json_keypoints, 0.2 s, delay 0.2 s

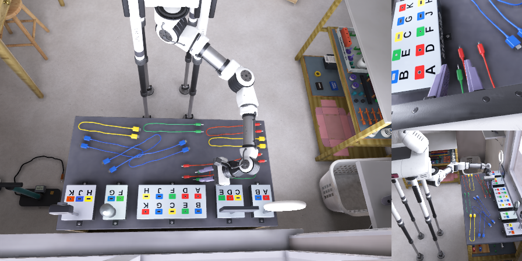R 795 109 853, -3 -74 -67, -100 4 0, 29. Base. Camera 1049 -59 1980, -38 13 -92, 9 99 10
{"arm": {"points": [798.7, 197.6, 933.3, 819.3, 107.9, 852.5, 770.5, 109.8, 852.7]}, "base": [0.0, 0.0, 0.000]}

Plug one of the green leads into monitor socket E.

{"arm": {"points": [798.9, 197.4, 922.7, 818.0, 107.7, 842.3, 775.1, 109.1, 842.1]}, "base": [0.0, 0.2, 0.000]}
